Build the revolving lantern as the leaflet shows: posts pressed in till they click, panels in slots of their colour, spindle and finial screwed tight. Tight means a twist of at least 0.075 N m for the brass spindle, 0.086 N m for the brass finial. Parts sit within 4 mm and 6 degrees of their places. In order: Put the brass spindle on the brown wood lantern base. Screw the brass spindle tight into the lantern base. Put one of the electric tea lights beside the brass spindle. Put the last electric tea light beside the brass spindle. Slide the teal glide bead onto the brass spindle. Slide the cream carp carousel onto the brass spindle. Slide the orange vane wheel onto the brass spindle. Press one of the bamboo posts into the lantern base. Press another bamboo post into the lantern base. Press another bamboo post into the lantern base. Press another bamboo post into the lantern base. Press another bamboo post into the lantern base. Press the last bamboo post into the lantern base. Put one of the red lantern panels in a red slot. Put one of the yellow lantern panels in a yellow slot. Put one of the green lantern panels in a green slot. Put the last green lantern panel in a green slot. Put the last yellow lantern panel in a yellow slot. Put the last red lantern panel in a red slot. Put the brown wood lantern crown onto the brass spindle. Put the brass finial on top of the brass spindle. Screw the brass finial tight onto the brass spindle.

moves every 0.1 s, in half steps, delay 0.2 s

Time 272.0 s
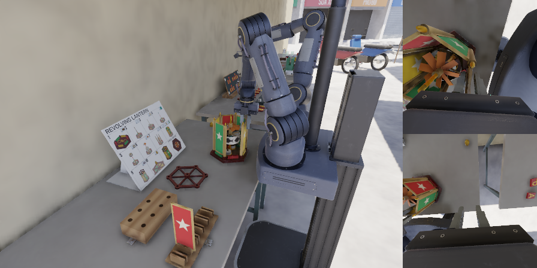C525 R569579588500600500544500590028e632499546 L552617515500600500592500461019e543504459

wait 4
L502498498500498500515
hold
hold
hold
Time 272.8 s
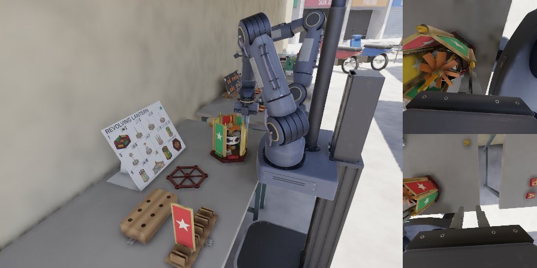C525 R569579588500600500544500590028e632499546 L552617515500600500592500461004e543504459

hold
hold
hold
hold
